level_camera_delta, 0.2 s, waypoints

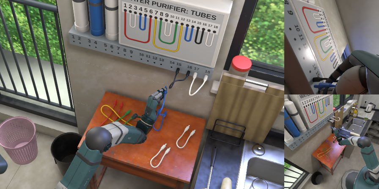R 158 1286 1065, 68 -13 72, -15 -99 -3, 3, tips 16 33 125, 16 57 126, 6 45 63. Base. Camera 1649, 3 78 63, 100 -4 0

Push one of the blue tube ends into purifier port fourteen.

R505449533504513478497t502525490i504475489m500500500 B500500500
